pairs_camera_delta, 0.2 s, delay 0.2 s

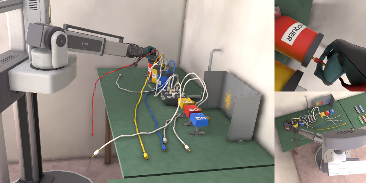R 147 -232 2102, 96 26 13, -2 -38 92, 0, tips 17 36 105, 19 57 104, 7 33 70, -7 29 64, -17 31 56. Base. Camera 1518, 5 -92 -38

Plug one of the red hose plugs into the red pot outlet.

position x=+0 y=+7 z=+2 rotation rx=+0.1 ry=-0.1 rz=+0.0 thumb thumb_x=+6 thumb_y=+31 thumb_z=-31 index index_x=+7 index_y=-26 index_z=-26 middle middle_x=+0 middle_y=+0 middle_z=+1 ring ring_x=-1 ring_y=+0 ring_z=-1 little little_x=+0 little_y=+0 little_z=+2 | base forward=+0 left=+0 turn_left=+0.0
